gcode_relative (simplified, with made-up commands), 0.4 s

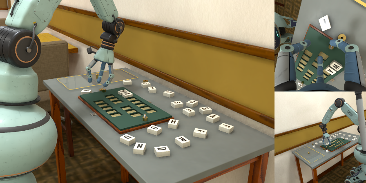R 365 107 75, -31 8 -95, 91 -26 -32, 60, tips 0 -38 146, 33 19 147, -33 19 146. Base. Camera -435 -941 498, 66 67 -34, 71 -71 0

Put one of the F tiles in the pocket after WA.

G91 G1 X-21.9 Y41.3 Z-9.9 A0.4 B-0.5 C35.2 S60.4
